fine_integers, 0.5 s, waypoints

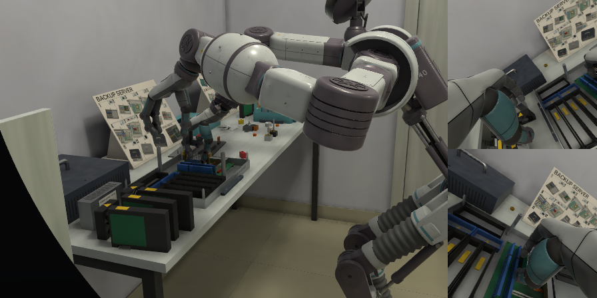R 642 200 860, 5 0 -100, 100 -9 5, 16, tips 21 33 153, 23 83 155, 9 55 93. L 591 459 1016, 1 0 -100, -100 1 -1, 63, tips 22 -17 153, 30 -99 154, 6 -100 154. Base. Camera -33 1528 1325, 38 -88 -29, -92 -39 -4
64189,20027,85987,22944,21008,537,1577,2125,3279,15324,2272,8321,15481,879,5472,9280,59057,45851,101573,-22101,22264,-44,6251,2150,-1653,15308,3017,-9930,15443,573,-9959,15414,0,0,0

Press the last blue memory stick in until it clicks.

64187,20051,85130,22919,21020,519,1599,2137,3253,15327,2274,8295,15480,875,5498,9237,59060,45875,101573,-22102,22264,-52,6256,2135,-1657,15311,3058,-9870,15443,574,-9971,15414,11,-11,3
